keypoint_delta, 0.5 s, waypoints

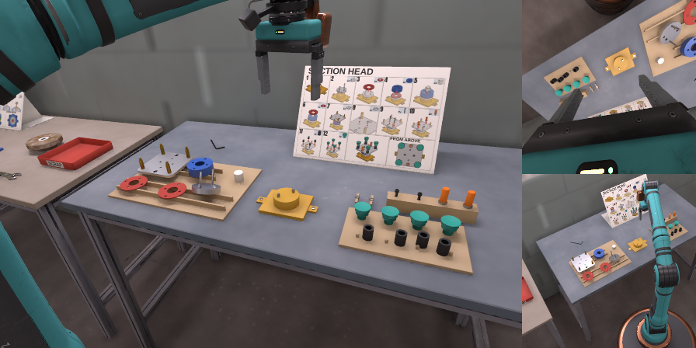R 41 173 606, 0 100 0, -81 0 58, 102. Camera 1315, -4 51 86, 100 8 0

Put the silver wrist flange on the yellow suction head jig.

R374616617468481434489503458
